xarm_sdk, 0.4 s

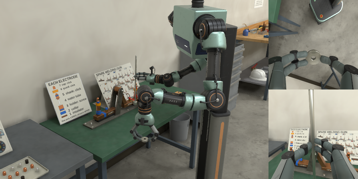R 306 -361 320, 76 -65 -4, -65 -76 0, 4, tips 0 -11 145, 12 10 146, -12 10 146. L 412 334 235, 0 0 -100, -86 51 0, 28, tips 0 25 130, 12 -21 130, -12 -20 130. Base. Camera 680 1462 940, -18 -92 -36, -98 19 -1
right.set_servo_cartesian([305.9, -360.6, 320.3, 179.3, -87.9, -39.6])
right.set_gripper_position(26)
right.move_thumb(0.0, -10.9, 145.2)
right.move_index(11.5, 10.4, 145.9)
right.move_middle(-11.5, 9.7, 146.4)
left.set_servo_cartesian([411.9, 334.2, 235.4, -179.9, 0.1, -120.9])
left.set_gripper_position(190)
left.move_thumb(0.0, 24.7, 129.8)
left.move_index(11.5, -21.2, 130.4)
left.move_middle(-11.5, -20.1, 130.2)
base.move(0.0, 0.0, 0.0)

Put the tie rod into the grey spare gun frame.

right.set_servo_cartesian([305.3, -361.4, 320.7, 180.5, -87.9, -40.7])
right.set_gripper_position(0)
right.move_thumb(0.0, 9.0, 135.3)
right.move_index(11.5, -4.4, 139.1)
right.move_middle(-11.5, -6.9, 138.5)
left.set_servo_cartesian([411.4, 333.4, 236.1, -180.0, 0.1, -120.9])
left.set_gripper_position(90)
left.move_thumb(0.0, 9.4, 122.5)
left.move_index(11.5, -7.4, 122.7)
left.move_middle(-11.5, -7.4, 123.6)
base.move(-23.8, 12.7, 6.7)
